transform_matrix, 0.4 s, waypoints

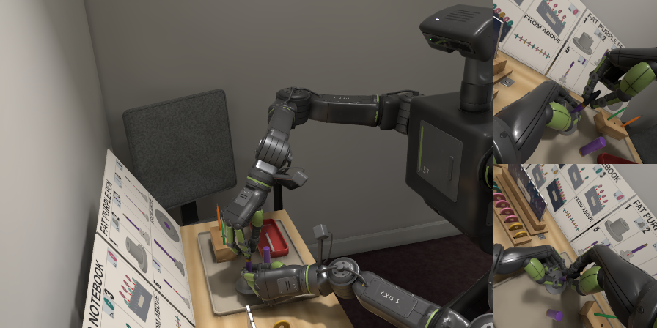R 556 8 107, 0 1 -100, 88 47 0, 6, tips 15 33 125, 24 53 126, 7 55 126, -10 40 66, -22 39 60. L 552 10 56, 33 -90 -28, -94 -34 -1, 0, tips 15 -39 123, 16 -60 124, 7 -45 63, -10 -43 56, -22 -42 51. Base. Camera 721 919 723, -17 -90 -41, -97 22 -7
right matrix: -0.467 0.885 -0.001 0.556 0.884 0.467 0.005 0.008 0.005 0.001 -1.000 0.107; gripper: 0.006; thumb: 0.015 0.033 0.125; index: 0.024 0.053 0.126; middle: 0.007 0.055 0.126; ring: -0.010 0.040 0.066; little: -0.022 0.039 0.060
left matrix: 0.089 -0.939 0.332 0.552 -0.260 -0.344 -0.902 0.010 0.961 -0.006 -0.275 0.056; gripper: 0.000; thumb: 0.015 -0.039 0.123; index: 0.016 -0.060 0.124; middle: 0.007 -0.045 0.063; ring: -0.010 -0.043 0.056; little: -0.022 -0.042 0.051
base: 0.000 0.000 0.000

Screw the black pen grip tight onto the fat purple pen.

right matrix: 0.363 0.932 0.001 0.557 0.932 -0.363 0.003 0.008 0.004 -0.001 -1.000 0.106; gripper: 0.000; thumb: 0.017 0.050 0.119; index: 0.022 0.048 0.123; middle: 0.006 0.049 0.122; ring: -0.010 0.040 0.062; little: -0.020 0.039 0.056
left matrix: 0.089 -0.939 0.333 0.552 -0.260 -0.344 -0.902 0.011 0.962 -0.006 -0.274 0.056; thumb: 0.021 -0.075 0.102; index: 0.028 -0.011 0.088; little: -0.022 -0.042 0.050
